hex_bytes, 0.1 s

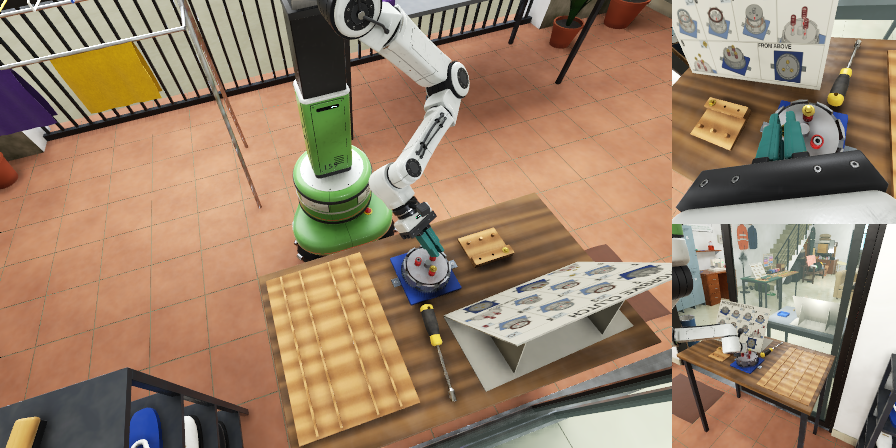R 205 788 437, 54 60 -58, -73 0 -68, 9. Base. Camera 884, -6 83 56, 100 7 0

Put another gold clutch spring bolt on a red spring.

800800800800800800D1B800800800
